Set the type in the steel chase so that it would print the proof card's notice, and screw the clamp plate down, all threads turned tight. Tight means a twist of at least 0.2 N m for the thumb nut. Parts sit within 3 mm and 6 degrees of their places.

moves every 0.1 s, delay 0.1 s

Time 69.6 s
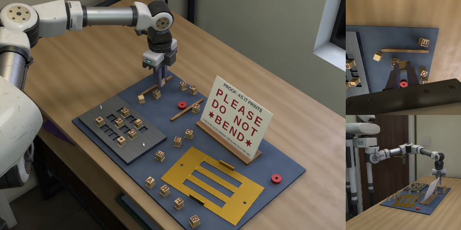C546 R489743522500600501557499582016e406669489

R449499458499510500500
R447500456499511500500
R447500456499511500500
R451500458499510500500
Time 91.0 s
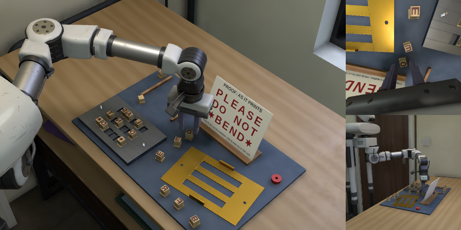C546 R513747477500600501407500536030e424683491

R500514500
R500509500
R500504500
R500502500
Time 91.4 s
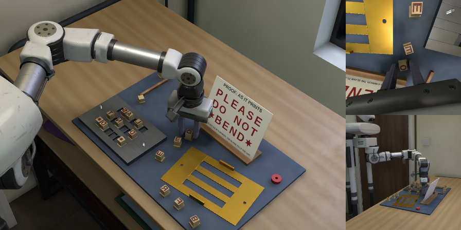C546 R513752478500600500407500536030e424685491

hold
R500500500500500500470
hold
hold
hold
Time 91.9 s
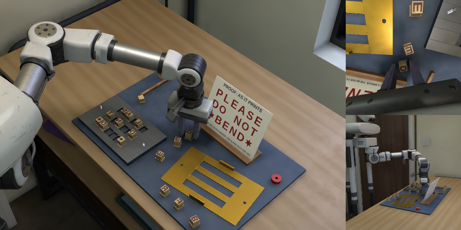C546 R513752478500600500407500536030e424685491

hold
hold
hold
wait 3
R500490500e499499500
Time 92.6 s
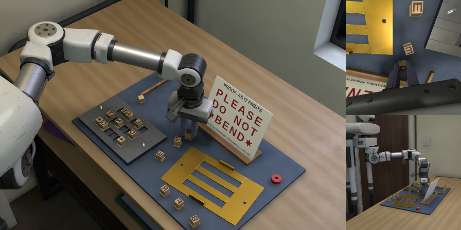C546 R513752478500600501407500536016e424685491

R498480500500499500500
R491474501500494500500
R481476501500486500500
R466484502500474500500
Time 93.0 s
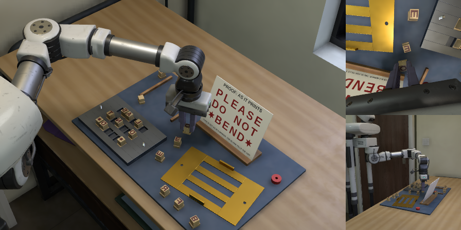C546 R511745478500600501405500532016e422683491

R453494502500465500500
R444499502499459500500
R442500502499457501500
R443500502499457501500
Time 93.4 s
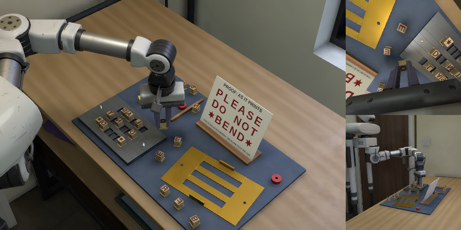C546 R489742479501600501403501476016e399679490

R446501502500459501500
R457500502500468500500
R471501501500478500500
R486508501499489500500
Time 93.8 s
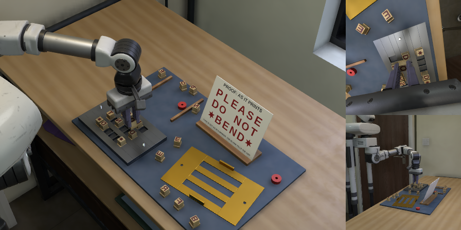C546 R471742480501600501423501436016e381676484

R495515500
R500514500
R501509500
R500504500
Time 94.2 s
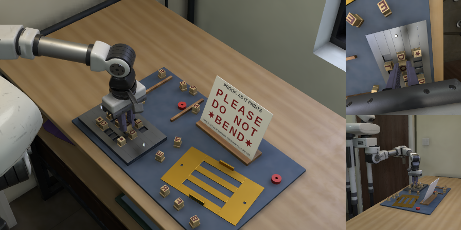C546 R470747480501600500426501433016e380678484

hold
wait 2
R500501500
R500503500e502506501
R500505500
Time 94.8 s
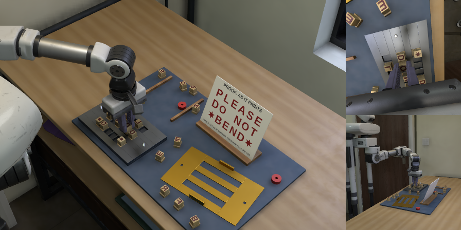C546 R470748480501600500426501433016e380680484

R500505500
R500504500
hold
hold
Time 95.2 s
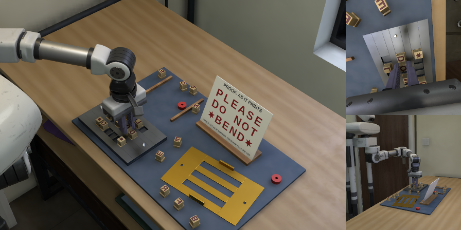C546 R470750480501600500426501433016e380681485

hold
R500502500
R500505500500500500514
hold
hold
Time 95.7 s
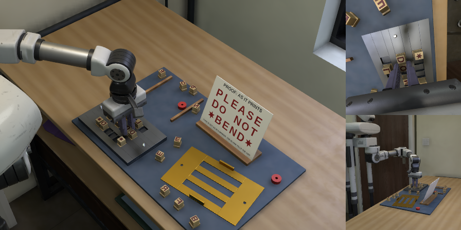C546 R470751480501600500426501433016e380681485

hold
hold
hold
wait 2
R500488500
